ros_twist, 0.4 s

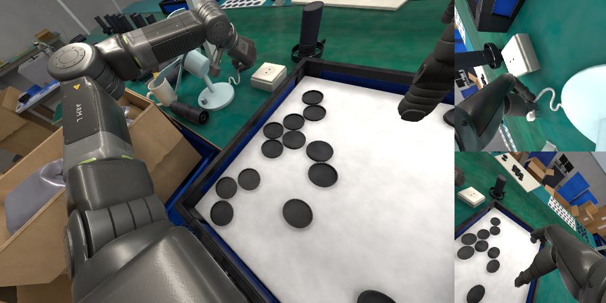R 434 39 278, 0 0 -100, 100 0 0, 96, tips 15 -12 123, 21 106 124, 4 106 125, -13 107 122, -28 104 102. L 646 476 48, 28 65 -70, -56 71 43, 0, tips 16 -38 126, 24 -49 125, 5 -49 126, -10 -43 56, -22 -42 51. Camera 253 61 375, 22 53 -82, 64 -71 -28

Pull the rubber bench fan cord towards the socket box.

right_twist: {linear: {x: 0.000, y: 0.000, z: 0.000}, angular: {x: 0.00, y: 0.00, z: 0.00}}
right_gripper: {position: 0.096}
right_thumb: {thumb_x: 0.000, thumb_y: 0.000, thumb_z: 0.000}
right_index: {index_x: 0.000, index_y: 0.000, index_z: 0.000}
right_middle: {middle_x: 0.000, middle_y: 0.000, middle_z: 0.000}
right_ring: {ring_x: 0.000, ring_y: 0.000, ring_z: 0.000}
right_little: {little_x: 0.000, little_y: 0.000, little_z: 0.000}
left_twist: {linear: {x: -0.011, y: 0.010, z: -0.008}, angular: {x: -0.26, y: -0.65, z: 0.17}}
left_gripper: {position: 0.000}
left_thumb: {thumb_x: 0.000, thumb_y: 0.000, thumb_z: 0.000}
left_index: {index_x: 0.000, index_y: 0.000, index_z: 0.000}
left_middle: {middle_x: 0.000, middle_y: 0.000, middle_z: 0.000}
left_ring: {ring_x: 0.000, ring_y: 0.000, ring_z: 0.000}
left_little: {little_x: 0.000, little_y: 0.000, little_z: 0.000}
